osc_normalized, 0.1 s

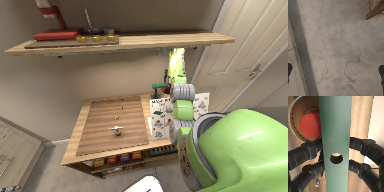R 562 -509 1083, -1 3 -100, -95 30 2, 27, tips 19 -21 146, 18 22 146, -18 22 145, -18 -21 145. L 422 537 958, 27 7 -96, -49 -85 -19, 126, tips 18 74 147, 18 -74 147, -18 -74 147, -18 74 147. Base. Head -28 44. Camera 108 -42 1559, 63 -34 -70, -47 -88 0

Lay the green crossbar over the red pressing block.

[0.012, -0.022, 0.001, -0.005, 0.002, -0.001, 0.81, 0.000, 0.000, 0.000, 0.000, 0.000, 0.000, 0.000, 0.000, 0.000, 0.000, 0.000, 0.000, 0.000, 0.000, 0.000, 0.000, 0.000, 0.000, -1.00, 0.000, 0.000, 0.000, 0.000, 0.000, 0.000, 0.000, 0.000, 0.000, 0.000, 0.000, 0.000, 0.000, 0.000, 0.000, 0.000, 0.000]
